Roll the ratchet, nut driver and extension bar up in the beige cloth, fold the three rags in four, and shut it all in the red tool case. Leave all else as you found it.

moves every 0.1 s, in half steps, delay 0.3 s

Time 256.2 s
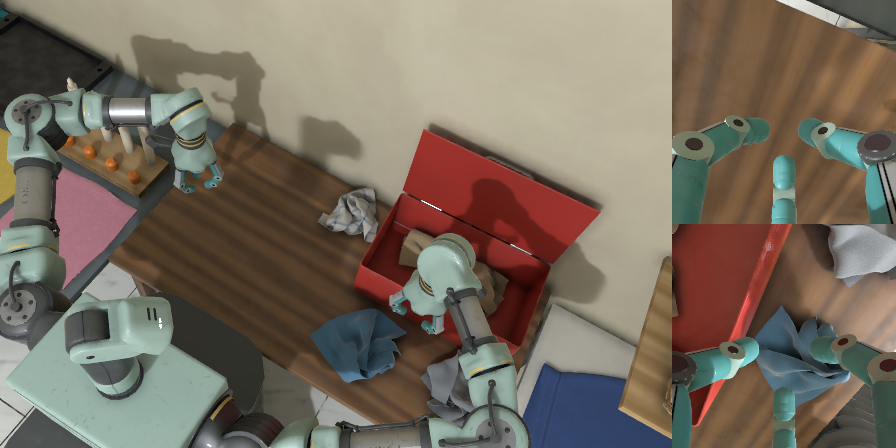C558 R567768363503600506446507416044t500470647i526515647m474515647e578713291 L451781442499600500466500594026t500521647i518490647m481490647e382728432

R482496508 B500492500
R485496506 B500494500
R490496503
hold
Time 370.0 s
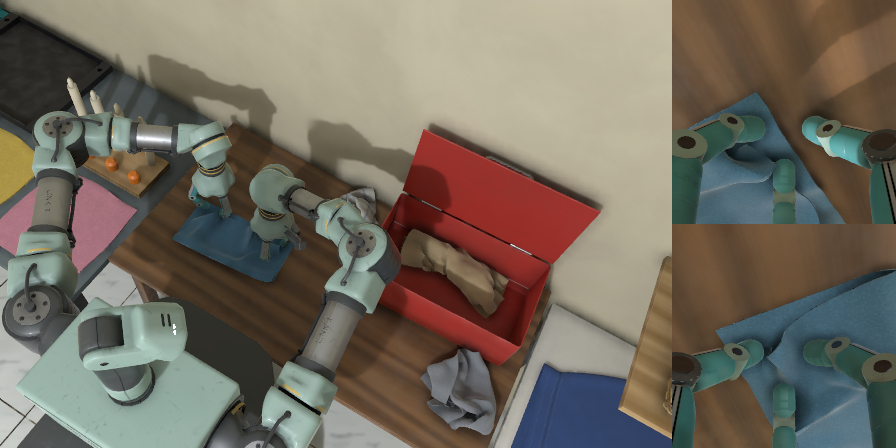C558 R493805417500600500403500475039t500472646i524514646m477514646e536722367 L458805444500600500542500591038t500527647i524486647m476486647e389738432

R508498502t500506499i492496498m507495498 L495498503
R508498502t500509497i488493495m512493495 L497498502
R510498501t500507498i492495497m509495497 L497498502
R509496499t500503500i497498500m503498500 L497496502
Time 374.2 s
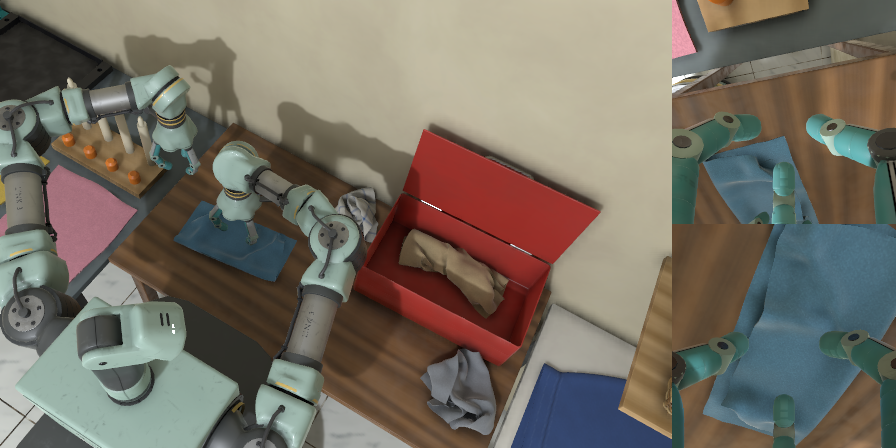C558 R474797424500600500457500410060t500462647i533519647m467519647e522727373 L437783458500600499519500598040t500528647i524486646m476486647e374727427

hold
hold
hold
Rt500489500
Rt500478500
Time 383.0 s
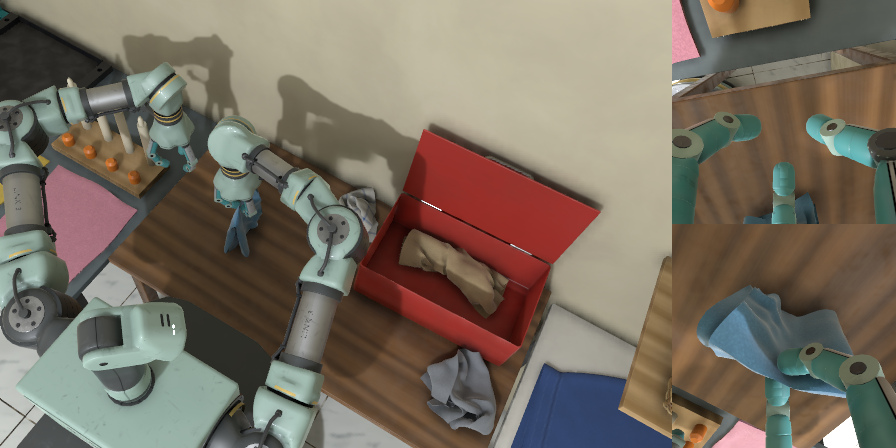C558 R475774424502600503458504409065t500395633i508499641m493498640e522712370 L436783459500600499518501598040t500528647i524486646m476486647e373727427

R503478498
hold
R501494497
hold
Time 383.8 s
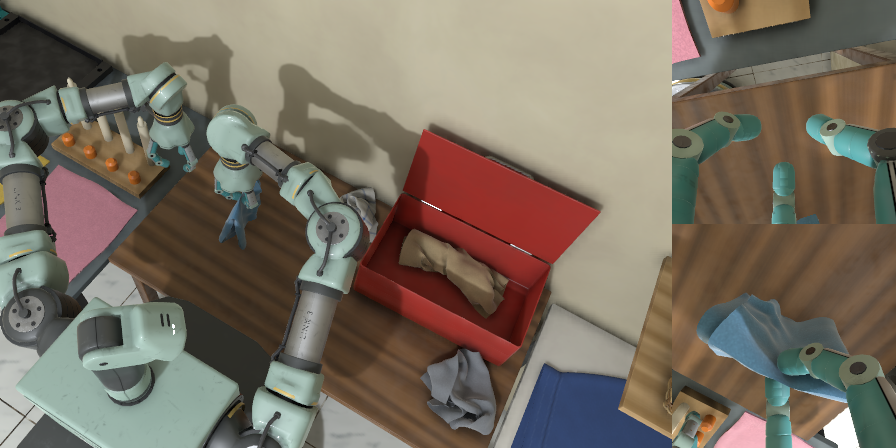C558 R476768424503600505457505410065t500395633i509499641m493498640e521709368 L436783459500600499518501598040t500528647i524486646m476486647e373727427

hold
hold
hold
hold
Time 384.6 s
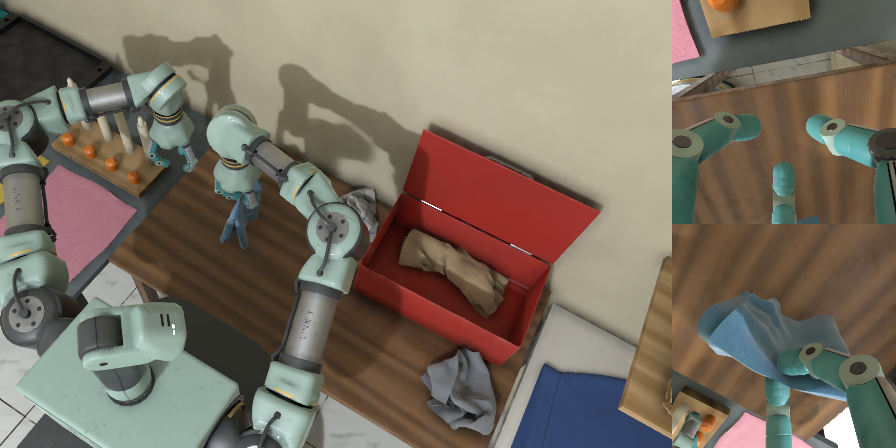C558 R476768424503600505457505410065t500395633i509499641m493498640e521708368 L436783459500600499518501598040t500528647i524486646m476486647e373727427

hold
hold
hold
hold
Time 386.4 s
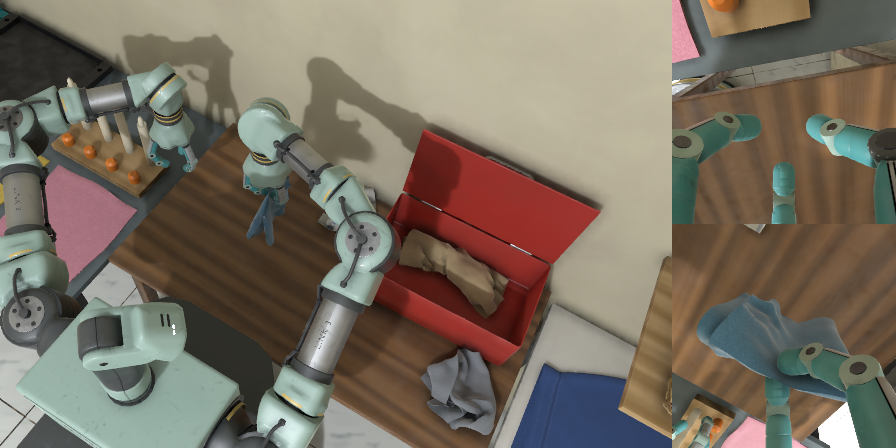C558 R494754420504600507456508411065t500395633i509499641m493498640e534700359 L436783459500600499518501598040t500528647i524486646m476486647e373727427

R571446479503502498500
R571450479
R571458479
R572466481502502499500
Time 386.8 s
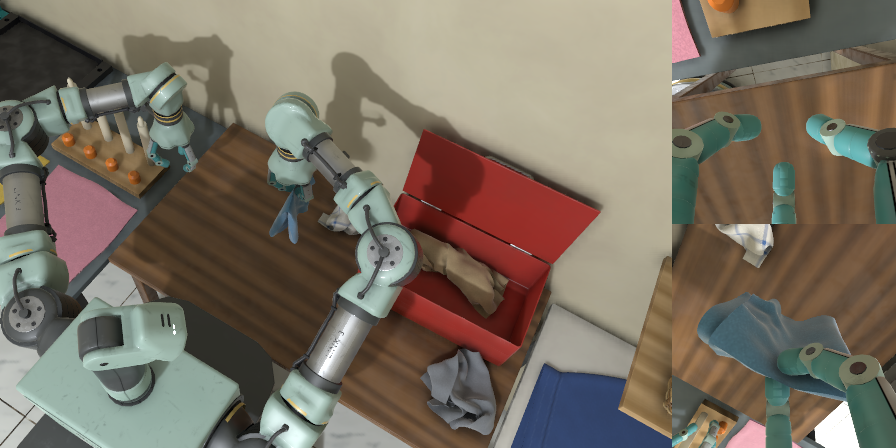C558 R507745417505599509455511411065t500395633i509499641m493498640e541696352 L436783459500600499518501598040t500528647i524486646m476486647e373727427

R572474481
R571484479
R569490480
R571494479e533508473
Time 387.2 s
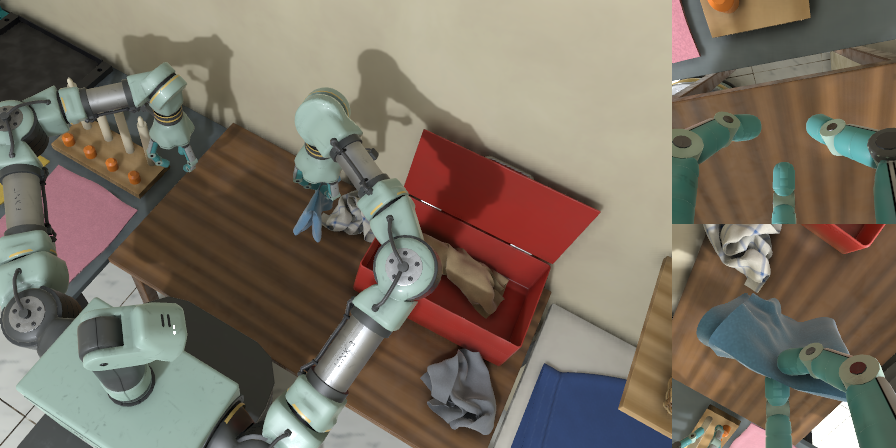C558 R519739414506599510454512412065t500395633i509499641m493498640e547694346 L436783459500600499518501598040t500528647i524486646m476486647e373727427

R572496481
R572498481502502499500
R568498481
R547498486
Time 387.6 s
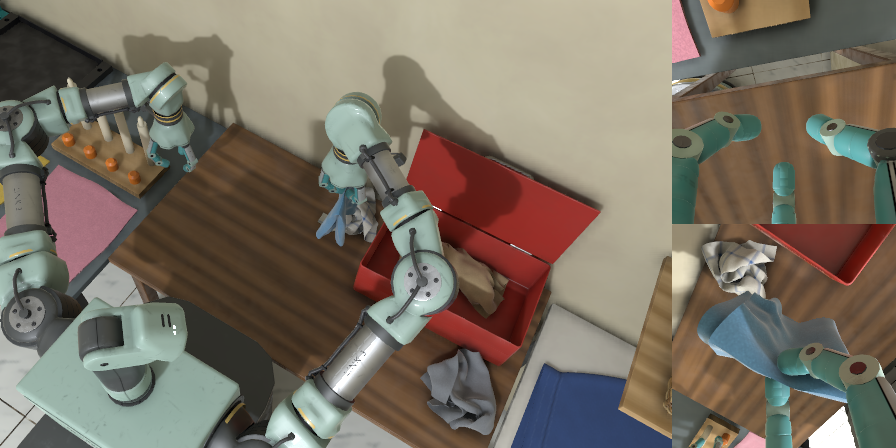C558 R531738411506599510454512412065t500395633i509499641m493498640e553695340 L436783459500600499518501598040t500528647i524486646m476486647e373727427

hold
hold
hold
hold
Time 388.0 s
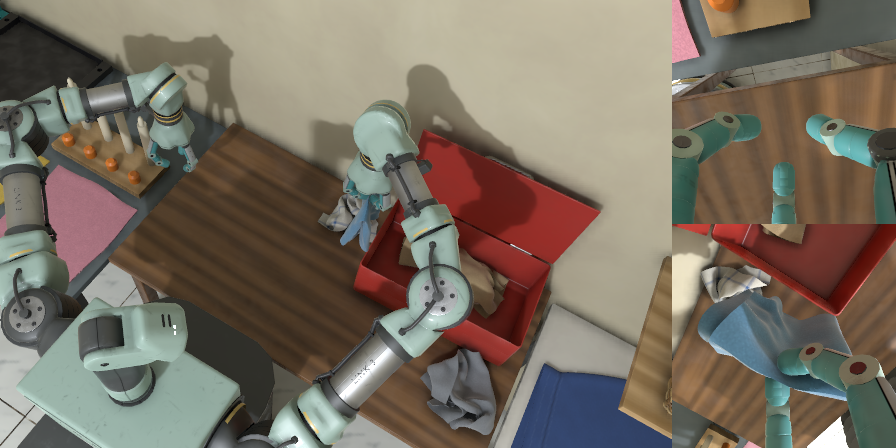C558 R540738409506599511454512412065t500395633i509499641m493498640e558697337 L436783459500600499518500598040t500528647i524486646m476486647e373727427

R501498497
R504498495
R523498491
R545498485
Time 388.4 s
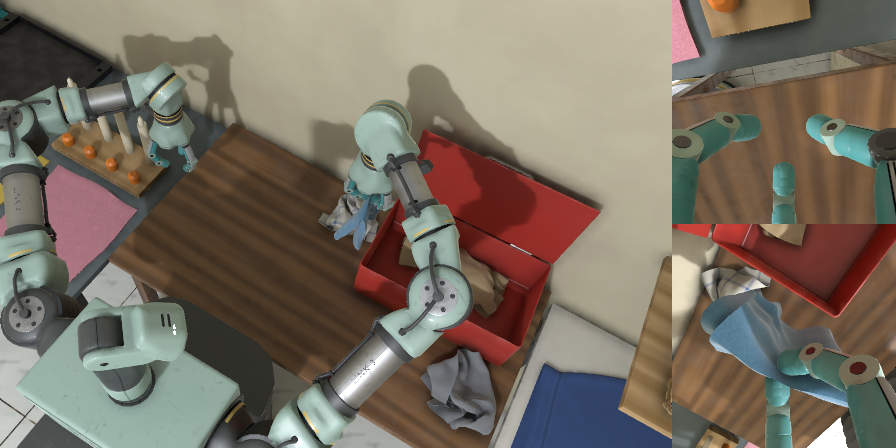C558 R540738409506599511454512412065t500395633i509499641m493498640e558697337 L436783459500600499518501598040t500528647i524486646m476486647e373727427

R564498483
R572498481
R572498481
R569500480500502500500
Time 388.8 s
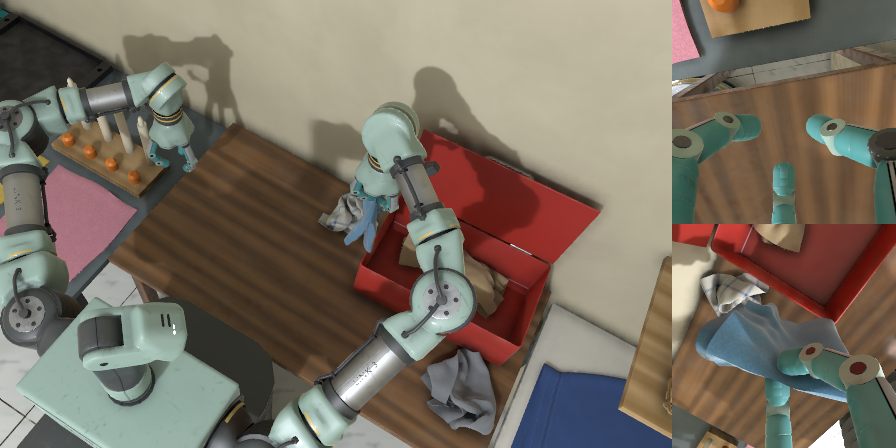C558 R546738407506599511454512412065t500395633i509499641m493498640e560698335 L436783459500600499518501598040t500528647i524486646m476486647e373727427

R561504482
R551510484
R540518488
R531526489
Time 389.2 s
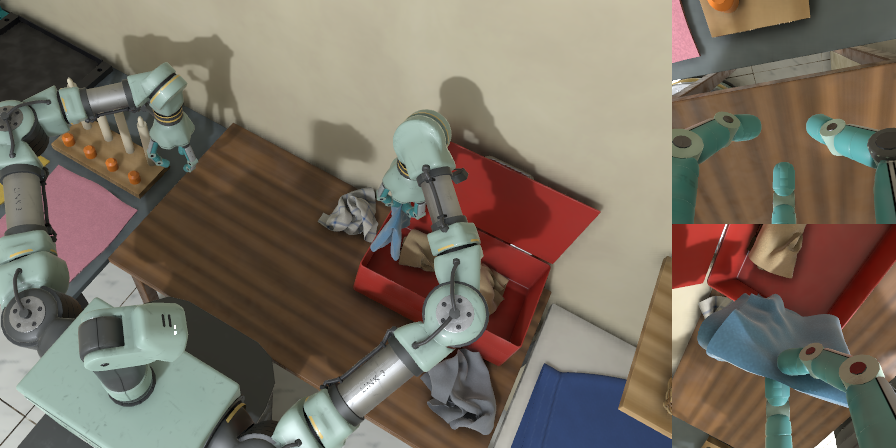C558 R558739405506599511453512413065t500395633i509499641m493498640e564701331 L436783459500600499518500598040t500528647i524486646m476486647e373727427

R521534492
R510540494
R505544497
R501548497
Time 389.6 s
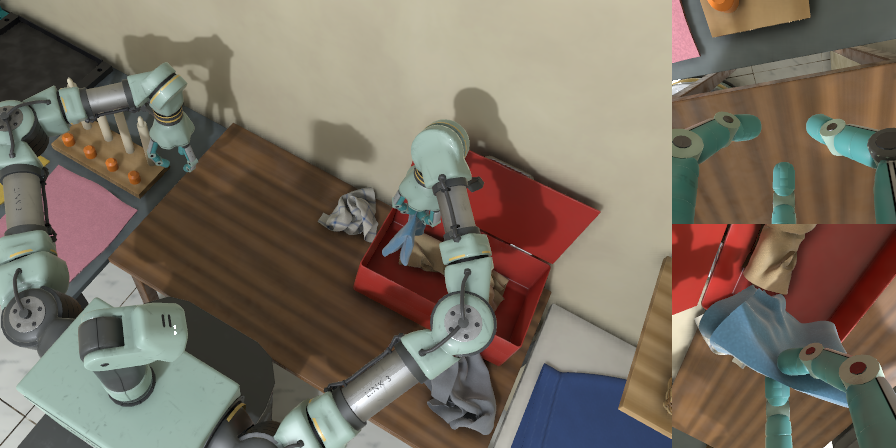C558 R564743403506599511453512413065t500395633i509499641m493498640e568705329 L436783459500600499518500598040t500528647i524486646m476486647e373727427

R499548498
R499548498
R499548498
R501548497
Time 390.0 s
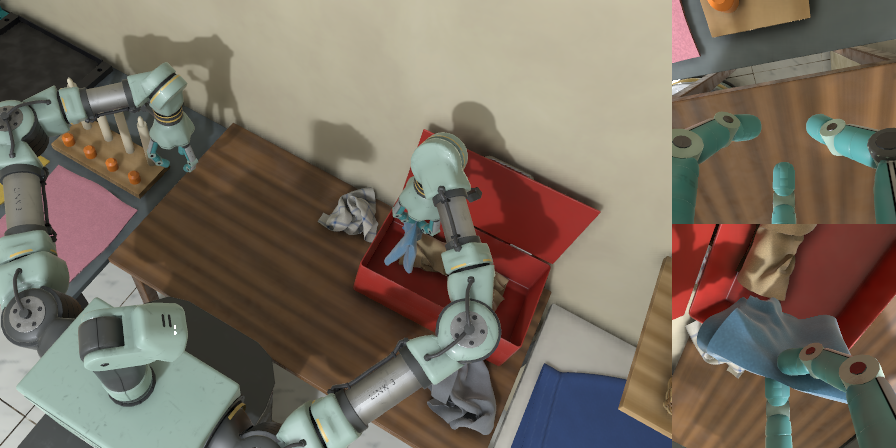C558 R565751403506599511453512413065t500395633i509499641m493498640e571710329 L436783459500600499518501598040t500528647i524486646m476486647e373727427

R501548497
R499548498e507524500
R499544498e506526503
R499540498e505524504
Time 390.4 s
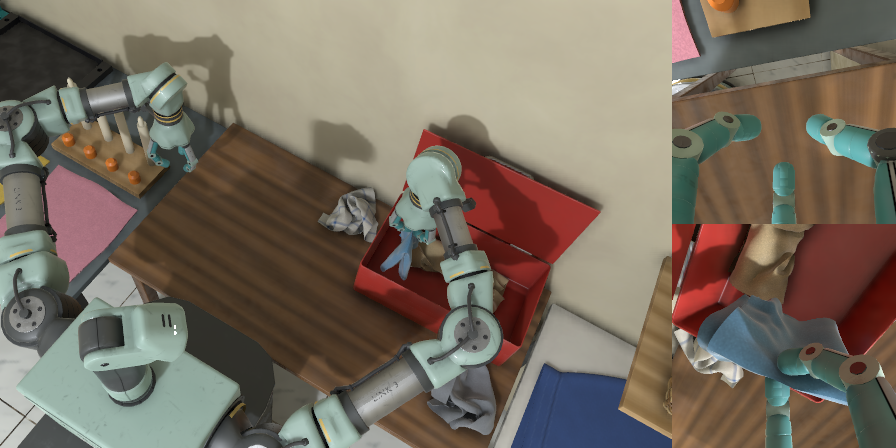C558 R565760403506599511453512413065t500395633i509499641m493498640e573715328 L436783459500600499518501598040t500528647i524486646m476486647e373727427

R498534497
R501528497
R500520496
R501512497
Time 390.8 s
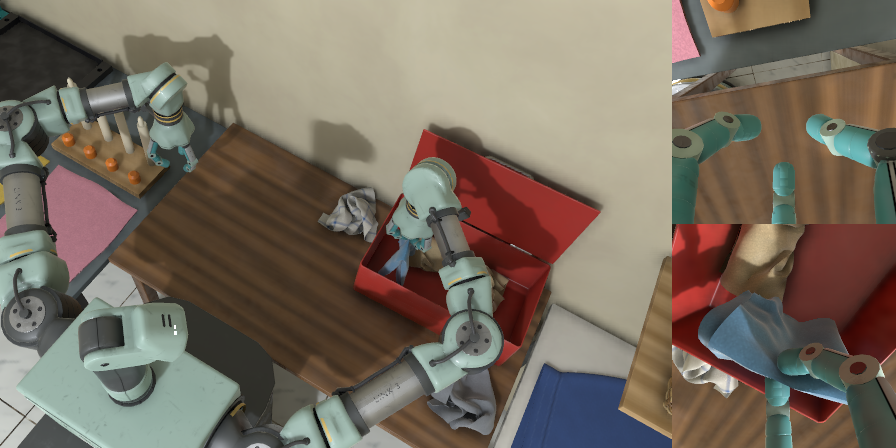C558 R565768403506599511453512413065t500395633i509499641m493498640e574719328 L436783459500600499518500598040t500528647i524486646m476486647e373727427

hold
hold
R499498498
hold
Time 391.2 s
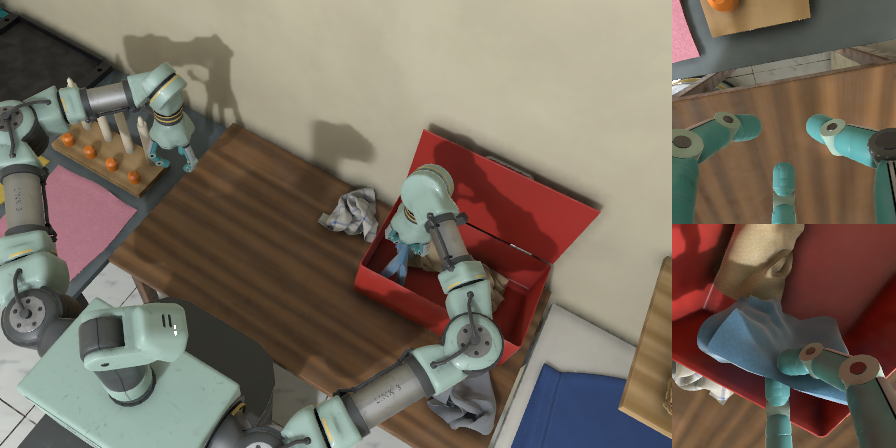C558 R565771403506599511453512413065t500395633i509499641m493498640e575721328 L436783459500600499518500598040t500528647i524486646m476486647e373727427

hold
hold
hold
hold
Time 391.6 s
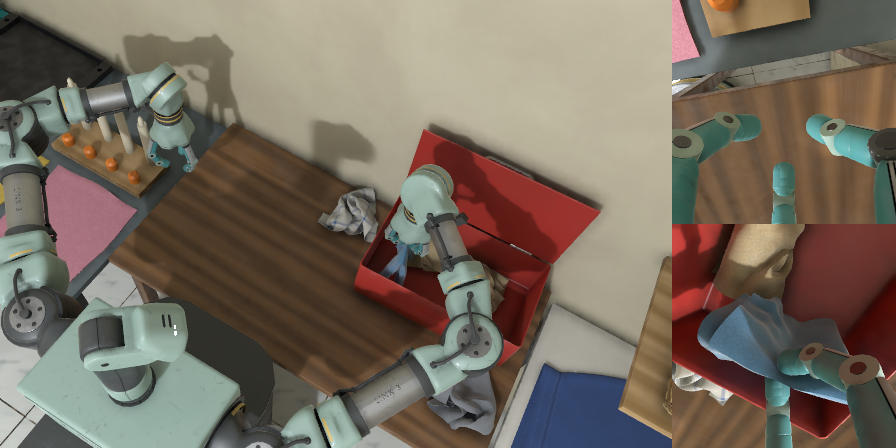C558 R565771403506599511453512413065t500395633i509499641m493498640e575721328 L436783459500600499518500598040t500528647i524486646m476486647e373727427

hold
hold
hold
hold
hold
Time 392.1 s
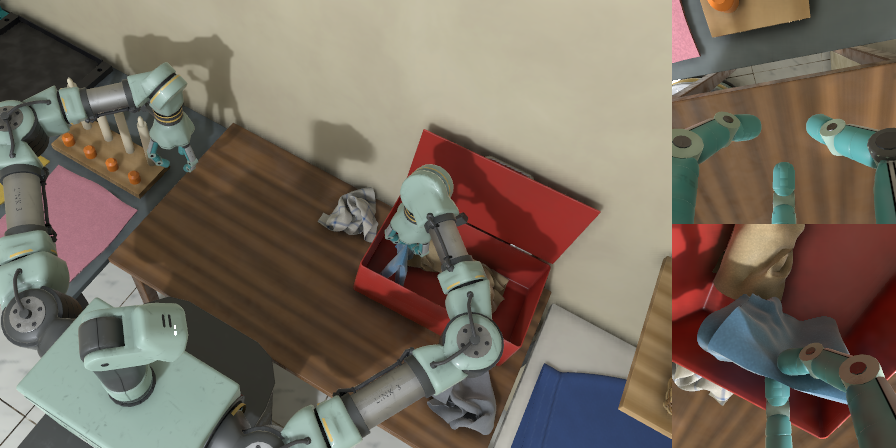C558 R565771403506599511453512413065t500395633i509499641m493498640e575721328 L436783459500600499518500598040t500528647i524486646m476486647e373727427

R548546460507500512500
R598594426514498524500
R639632397519498533500
R641628400520498534500
R612598422519498533500
R574562449519498528500
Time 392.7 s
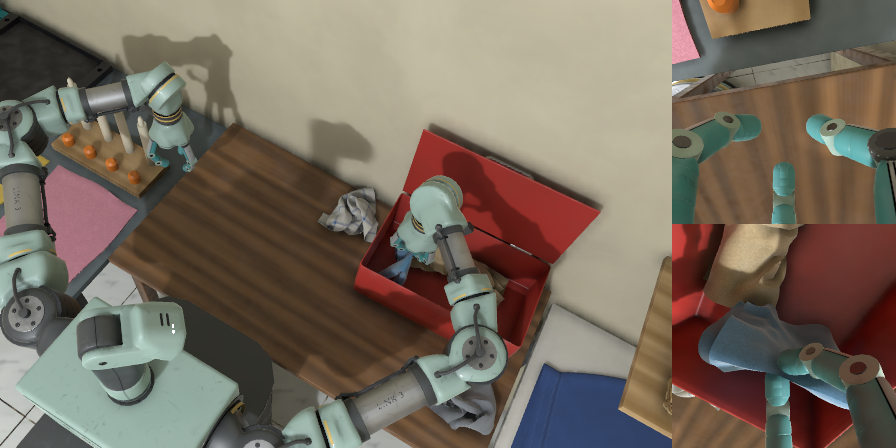C558 R574781397498599515452512413065t500395633i509499640m493498640e582734314 L436783459500600499518501598040t500528647i524486646m476486647e373727427

R538526473514498520500
R514508489
hold
hold
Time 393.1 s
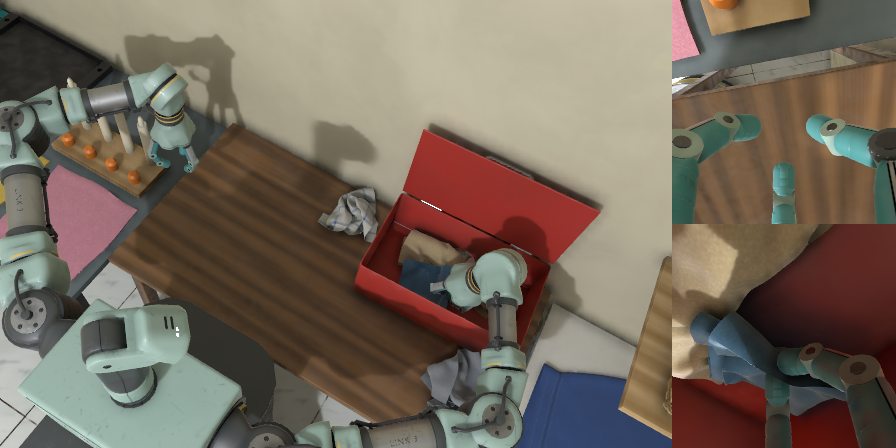C558 R592797384479594526451513414065t500395633i508499640m493498640e586746300 L437783458500600500518500598040t500528647i524486646m476486647e373727427

hold
hold
hold
R496496500
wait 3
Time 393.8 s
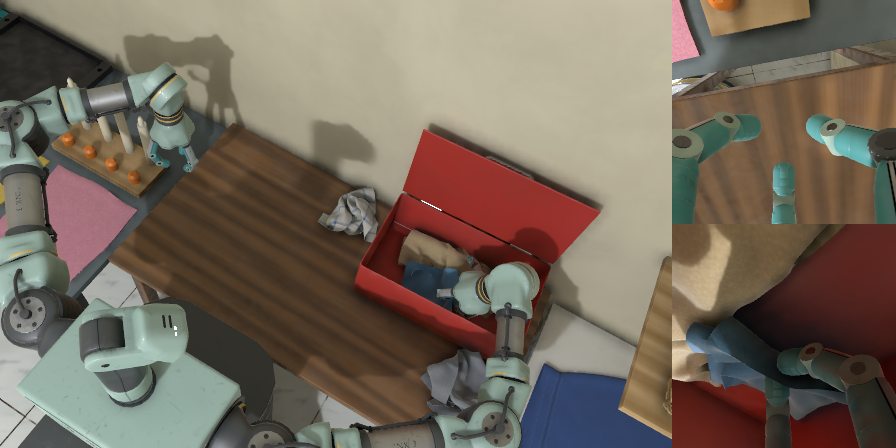C558 R593798384476593528451513414065t500395633i508499640m493498640e586747300 L436783458500600500518500598040t500528647i524486646m476486647e373727427

Ri504508505m496508505
Ri509512506m491511506
hold
Ri509507502m491507502
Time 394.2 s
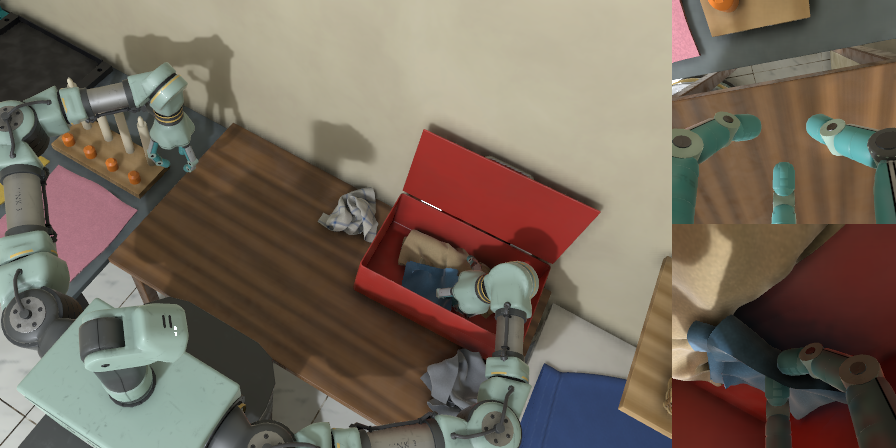C558 R593798384476593528451513414065t500395633i509500641m492500641e586747300 L436783458500600500518500598040t500528647i524486646m476486647e373727427

Ri507504501m492505501
Rt500499500
hold
Rt500498499
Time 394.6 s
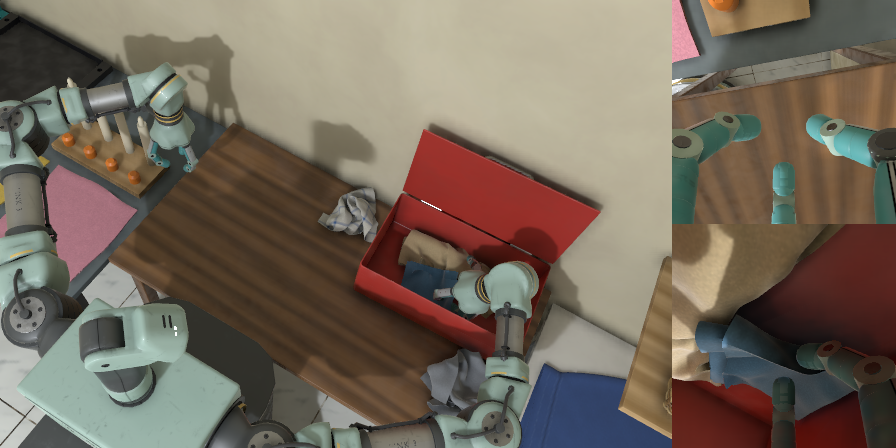C558 R593798384476593528451513414083t500395633i519511646m482510646e586747300 L436783458500600500518500598040t500528647i524486646m476486647e373727427

Rt500496497
hold
hold
R502498496t500501501
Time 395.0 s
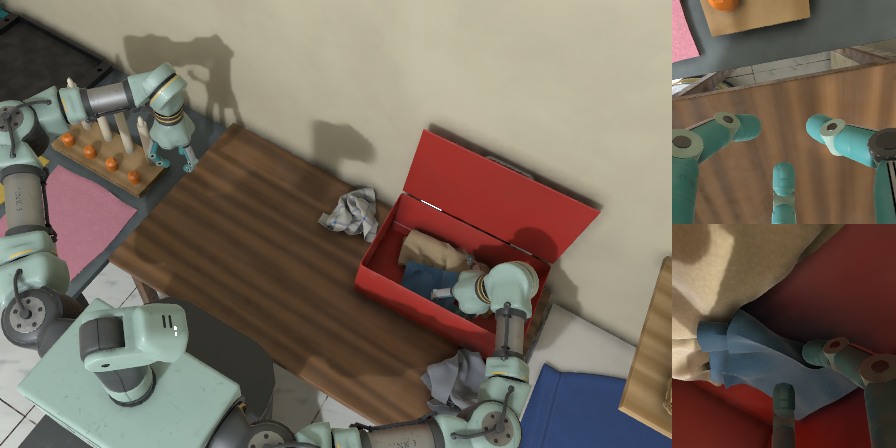C558 R593798384476593528451513414089t500392631i521512647m479512646e586747300 L436783458500600500518500598040t500528647i524486646m476486647e373727427

R508498493
R516498488
R522500487
R526500485
R526502485
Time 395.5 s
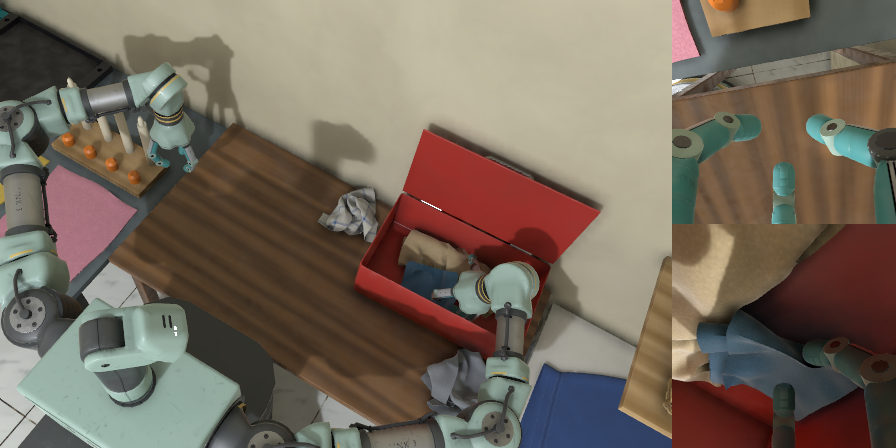C558 R594798384476593528451513414090t500391631i522512647m478512646e586747300 L436783458500600500518500598040t500528647i524486646m476486647e373727427

R526500485e499494503
R526500485
R525492487498500497500
R521484488496500493500
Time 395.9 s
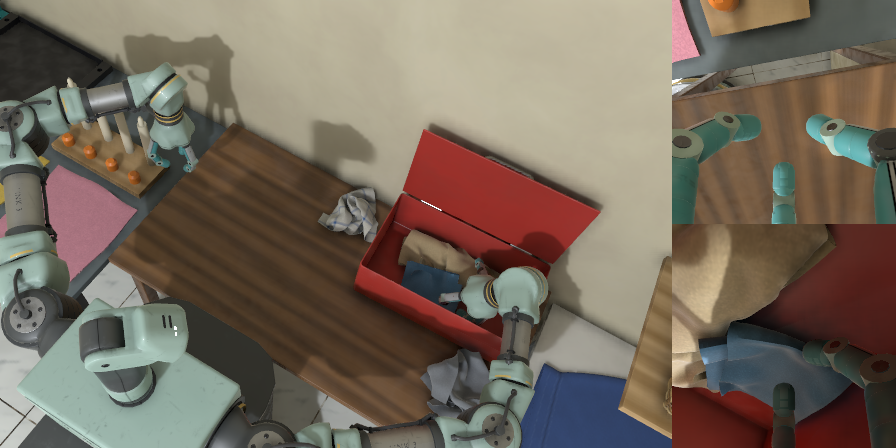C558 R599798381476593528451513414089t500391631i522512647m478512646e586747299 L436783458500600500518500598040t500528647i524486646m476486647e373727427

R518470492494500490500
R514458492490502487500
R509448495488502484500
R502444496487502482500
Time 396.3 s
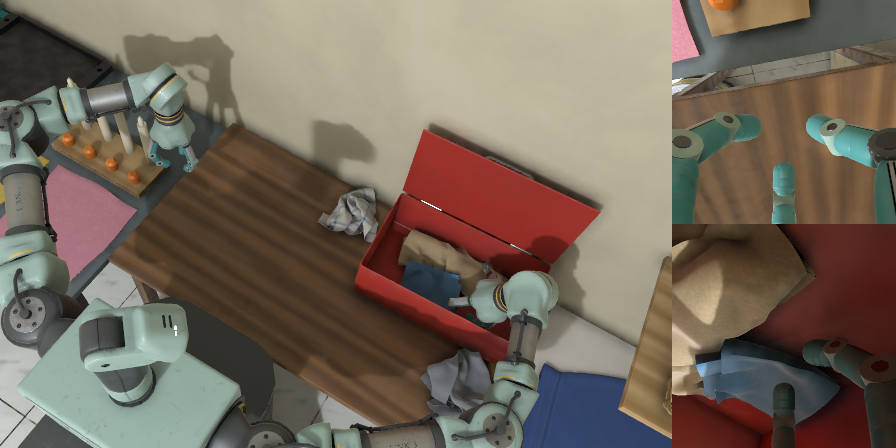C558 R603797379478594526451513414089t500392631i522512647m478512646e586745299 L436783458500600500518500598040t500528647i524486646m476486647e373727427

R494442501486500480500
R485440506485500479500
R477438512485500479500
R473438514485502479500t500499499
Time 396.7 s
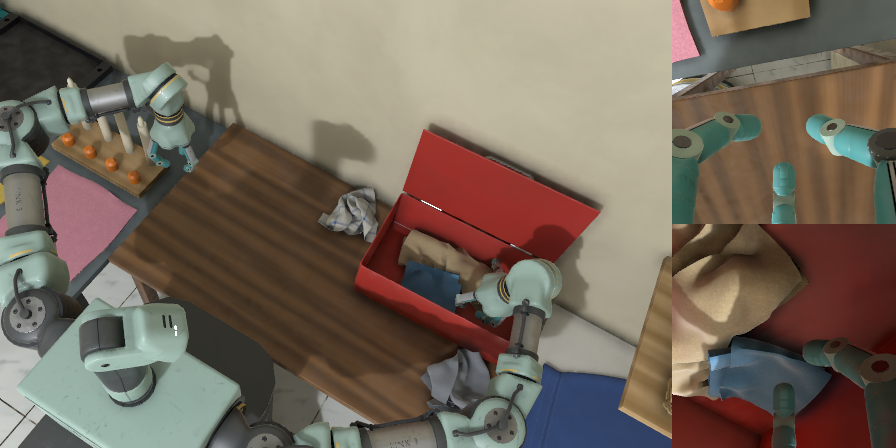C558 R605789378487597520451512413089t500392631i522512647m478512646e586739301 L436783458500600500518500598040t500528647i524486646m476486647e373727427

R477448512487502482500
R482460508489500486500
R489476504
hold
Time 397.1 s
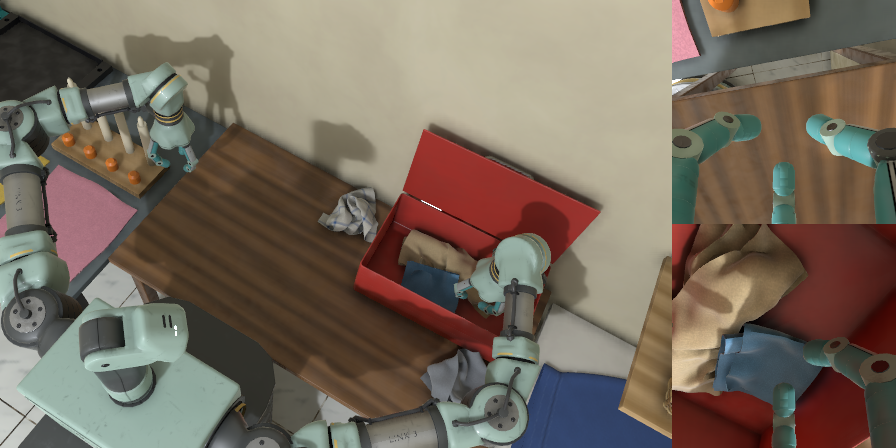C558 R602779380500599512452510413090t500391631i522512647m478512646e584732306 L436783458500600500518500598040t500528647i524486646m476486647e373727427

hold
hold
hold
hold
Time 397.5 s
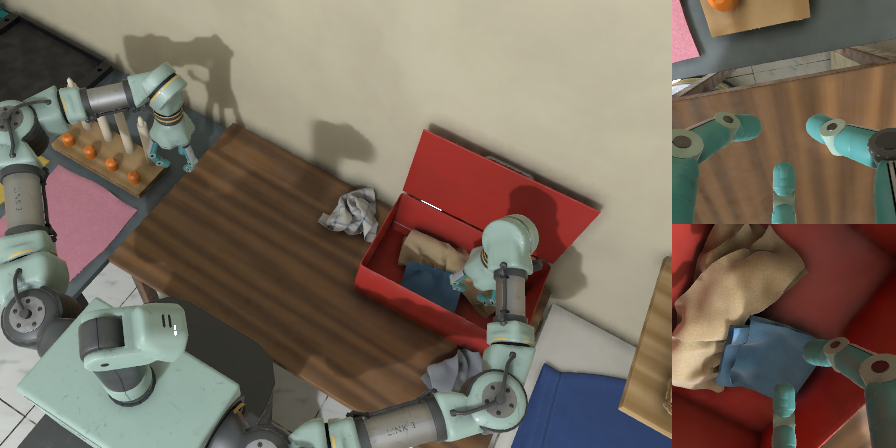C558 R601776381505600508453509412090t500391630i522512647m478512646e584730308 L436783459500600500518500598040t500528647i524486646m476486647e373727427

R500492493t500533516i504503500m496503500
R505486488500502500500t500539516
R511474479
R516466472498504501500t500521502i502501500m498501500
R519458461498504501500t500520501
R519458454497506502500t500521500
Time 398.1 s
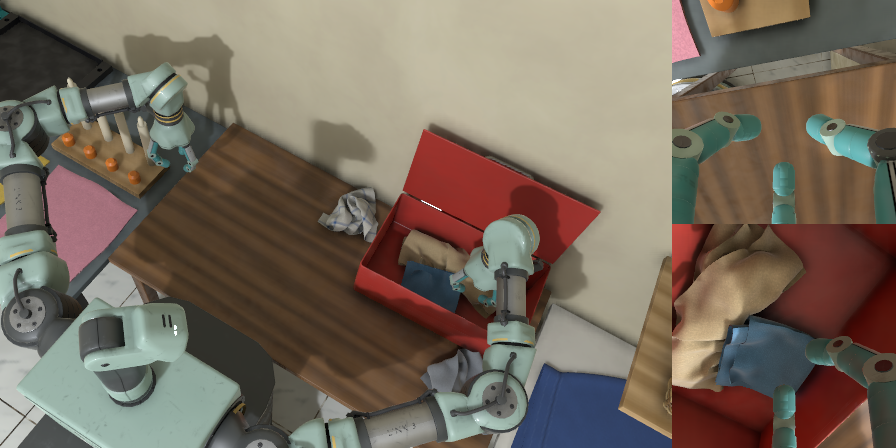C558 R601775380505600508453509412074t500423646i525515647m475515646e584729307 L436783459500600500518500598040t500528647i524486646m476486647e373727427

R518464445t500517500
R514474438497506502500t500512500
R510486431497504502500t500512500
R507496426497506502500t500512500
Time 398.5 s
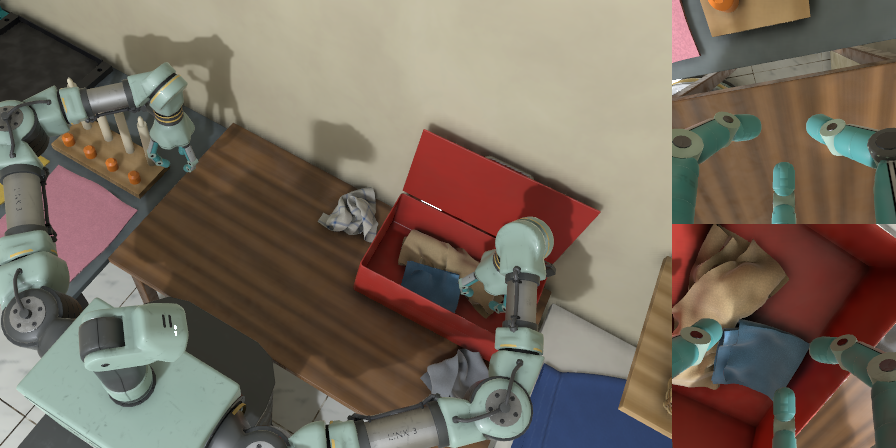C558 R605768374504600506450508414059t500448647i526515647m474515646e584726302 L436783458500600500518500598040t500528647i524486646m476486647e373727427

R505500425497504502500t500512500
R505502425497506502500t500502499i495497498m505497498
R505502425497504502500t500508497i487492495m513492495
R505502425497506502500t500502500i498499500m501499500
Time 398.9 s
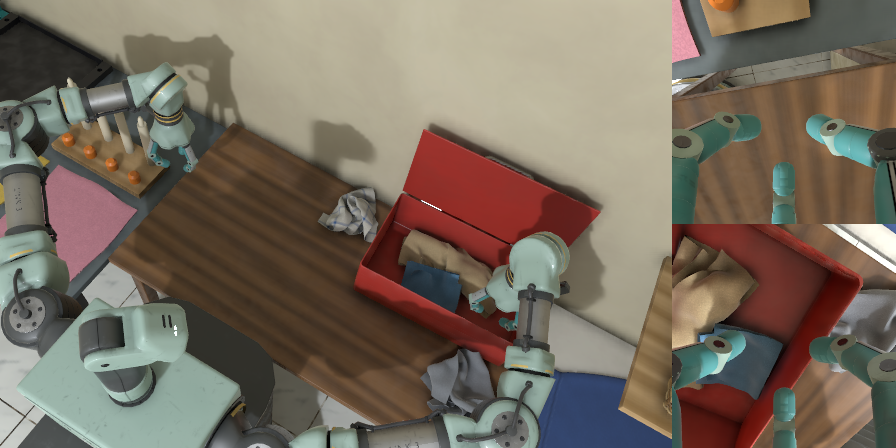C558 R607766362503600505447506415049t500463647i526515647m474515646e585726292 L436783458500600500518500598040t500528647i524486646m476486647e373727427

R504502424498504504500t500509498i495497498m505497498
R503502426496504505500t500500502i508504503m492504503
R503502431495504503500t500499501
R502502441497504502500
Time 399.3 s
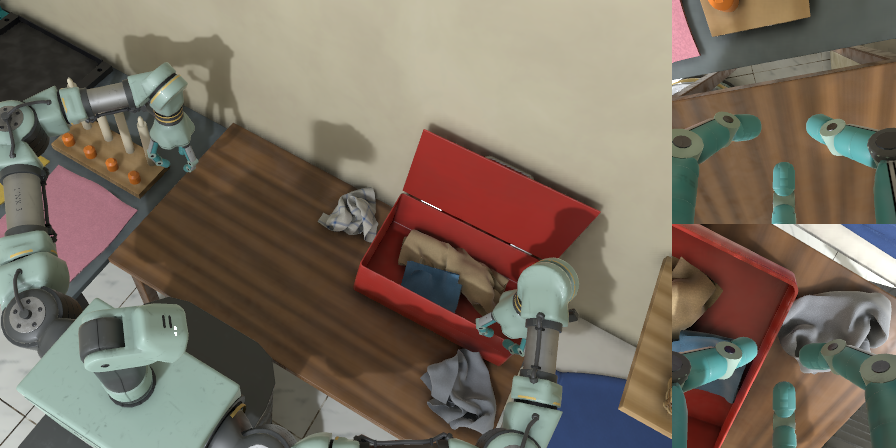C558 R608767349502600503445503417034t500470645i519511645m481511644e586728281 L436783458500600500518500598040t500528647i524486646m476486647e373727427

R500500453
R499500468498502501500i501501500m499501500
R499498482
hold
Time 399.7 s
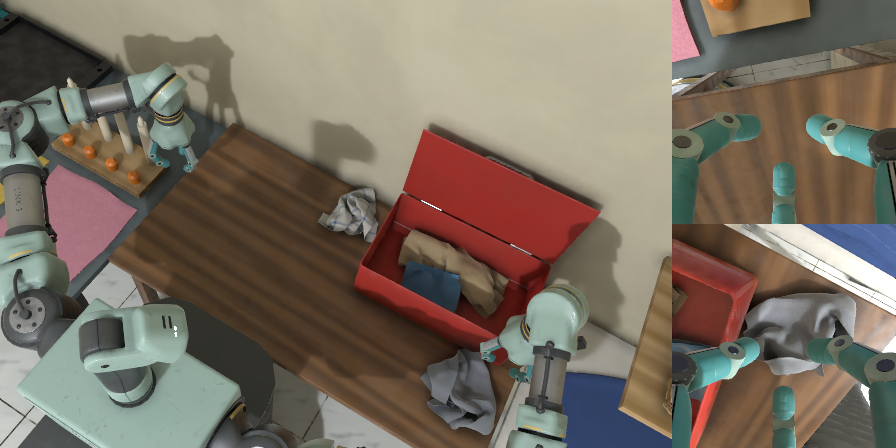C558 R609768338500600501443501418043t500470646i525514647m475514647e585729273 L436783458500600500518500598040t500528647i524486646m476486647e373727427

hold
hold
R496496500500504500500t500497500i503502500m497502500
R493498500500510500500
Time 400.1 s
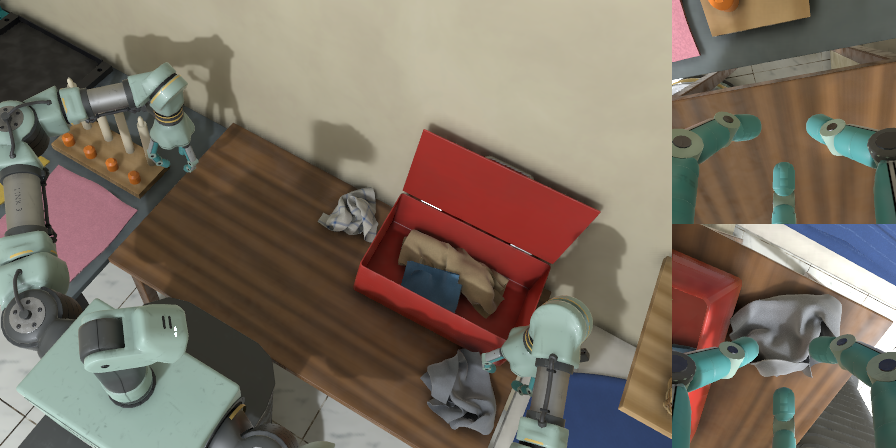C558 R609768335500600500442500418044t500470646i526515647m474515647e585730271 L436783458500600500518500598040t500528647i524486646m476486647e373727427

R490502499500518500500
R485504498500526500500
R482508497500534500500
R477508497500540500500
R477510497500542500500
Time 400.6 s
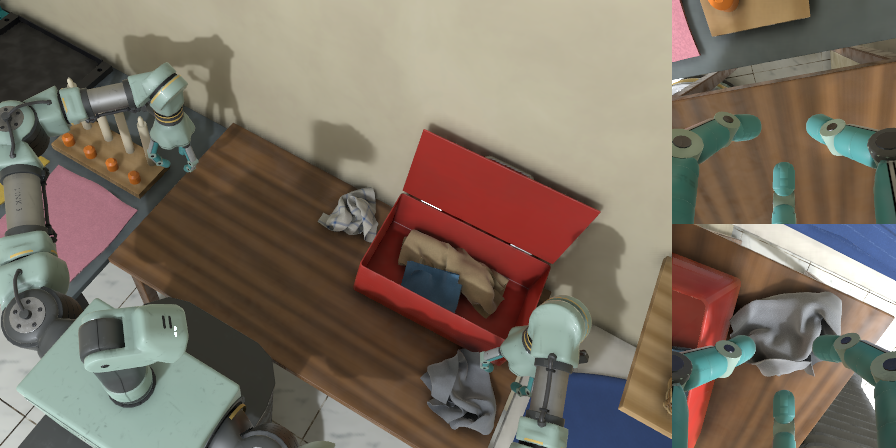C558 R608769335500600500437500422050t500467646i529517647m471517647e585730271 L436783458500600500518500598040t500528647i524486646m476486647e373727427

R476510498500544500500
R476510498500544500500
R476510498500542500500
R477510500500542500500
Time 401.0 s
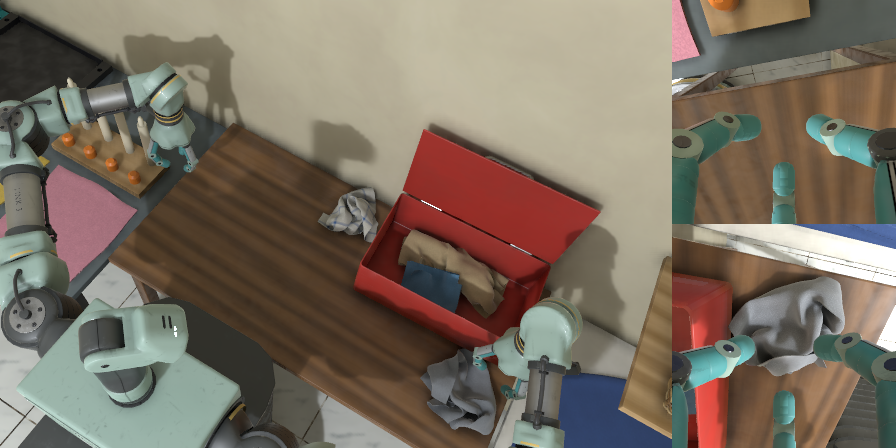C558 R605771334500600500421500439050t500467646i529517647m471517647e584730269 L436783458500600500518500598040t500528647i524486646m476486647e373727427

R478510499500542500500e498492497
R477510497500544500500
R477510497500544500500
R476510498500544500500
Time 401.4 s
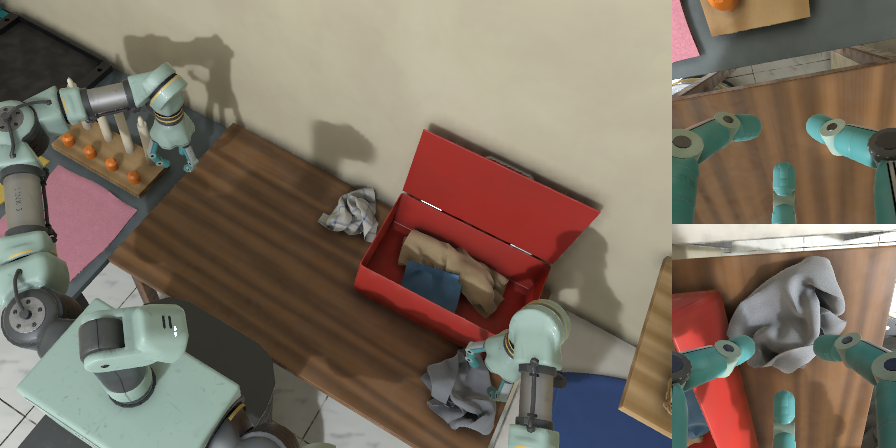C558 R601773334500600500408500461050t500467646i529517647m471517647e584730268 L436783458500600500518500598040t500528647i524486646m476486647e373727427

R476510498500544500500
R476510498500542500500
R477510497500542500500
R476510498500542500500
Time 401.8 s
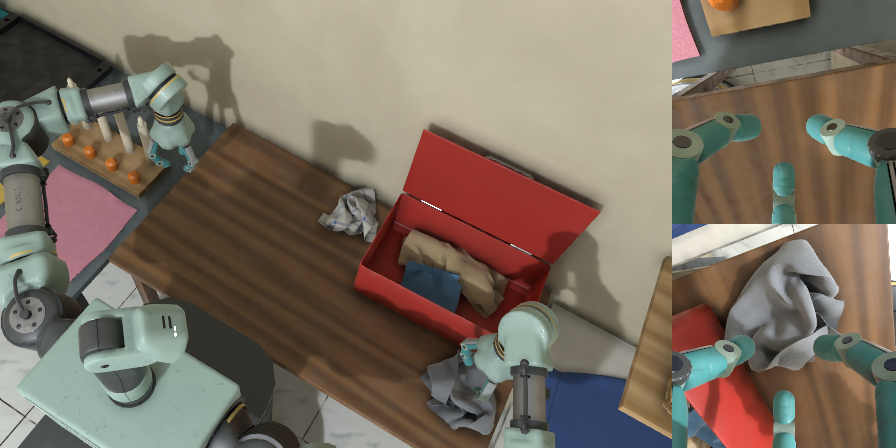C558 R597775334500600500401500487050t500467646i529517647m471517647e584730266 L436783458500600500518500598040t500528647i524486646m476486647e373727427

R478510499500544500500
R477510500500544500500
R478510499500544500500
R476510498500542500500
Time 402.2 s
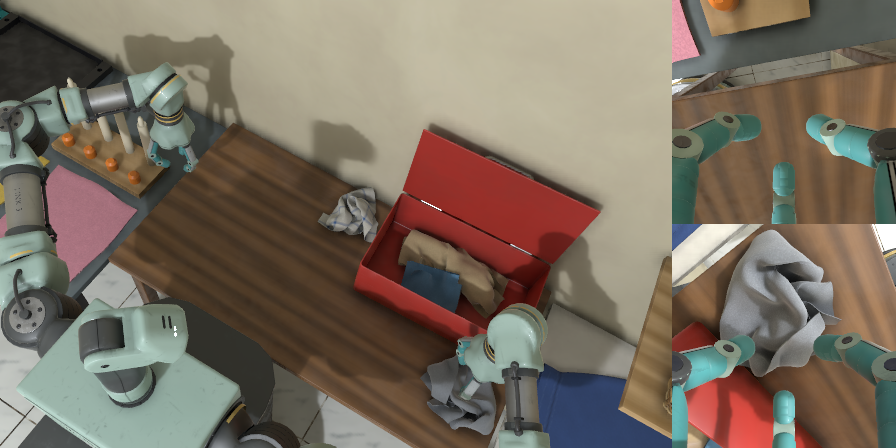C558 R594778334500600500401500513050t500467646i529517647m471517647e583730265 L436783458500600500518500598040t500528647i524486646m476486647e373727427

R477510497500542500500
R476510498500542500500
R477510497500544500500
R477510497500544500500
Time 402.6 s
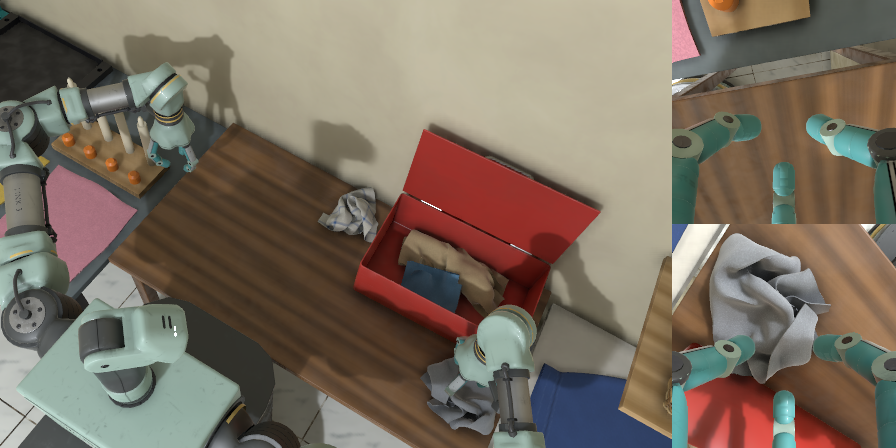C558 R590780334500600500408500538050t500467646i529517647m471517647e583731264 L436783458500600500518500598040t500528647i524486646m476486647e373727427

R477510497501544502500
R478508499500540500500
R480508498500534500500
R485506498500526500500
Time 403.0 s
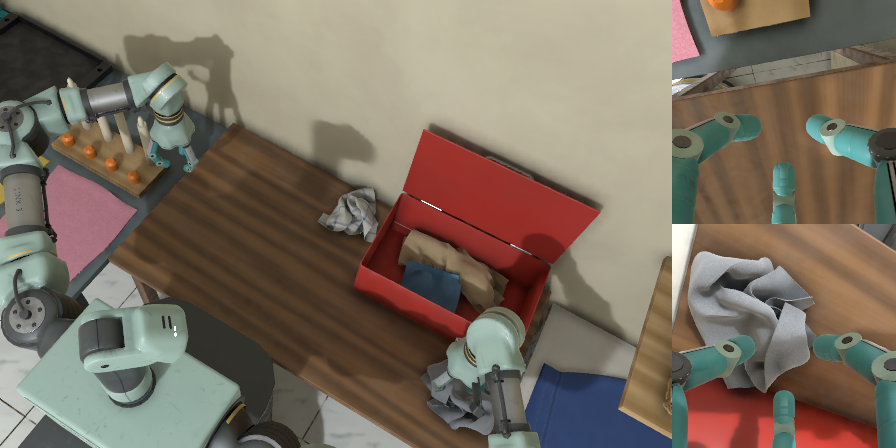C558 R586783334500600500423500563050t500467646i529517647m471517647e583731264 L436783458500600500518500598040t500528647i524486646m476486647e373727427

R489502497500518500500
R495500499
hold
hold
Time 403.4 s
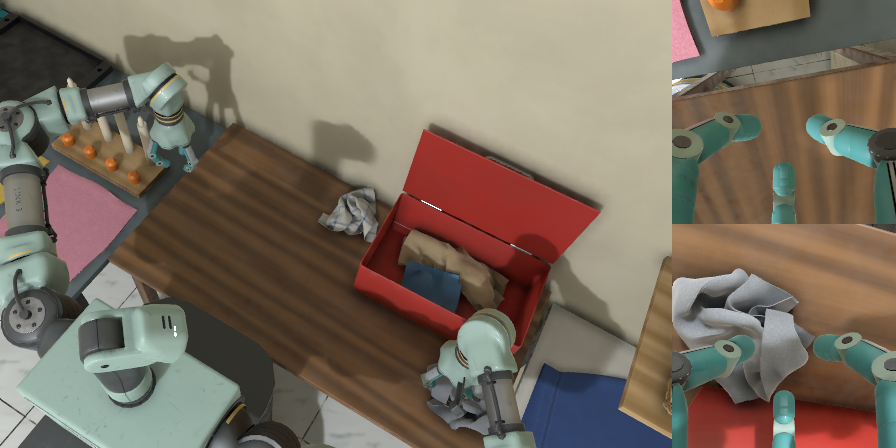C558 R583784334500600500434500575050t500467646i529517647m471517647e583731263 L436783458500600500518500598040t500528647i524486646m476486647e373727427

hold
R500500500502496499500i499499500m501499500
R503504501502492499500t500504499i494497498m505497498
R505512501500484500500t500501500i499499500m501500500
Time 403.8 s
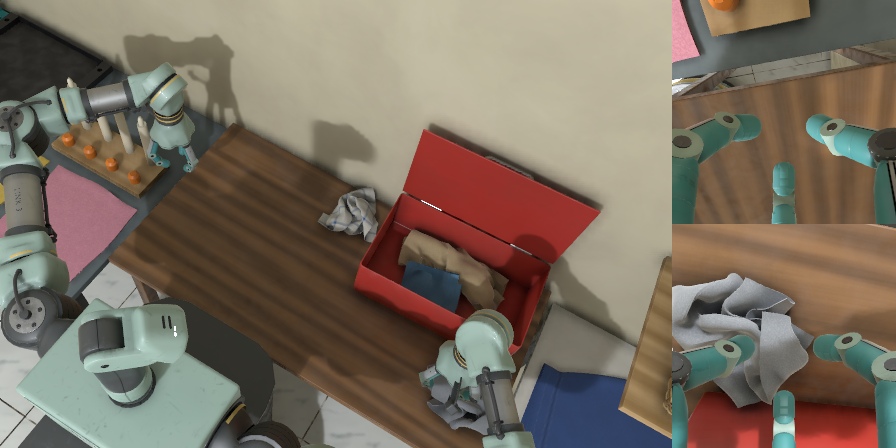C558 R583784334500600500436500577050t500467646i529517647m471517647e583731264 L436783458500600500518500598040t500528647i524486646m476486647e373727427

R509518504500478500500
R513524506500470500500m499501501
R516530507500466500500
R516532507500466500500
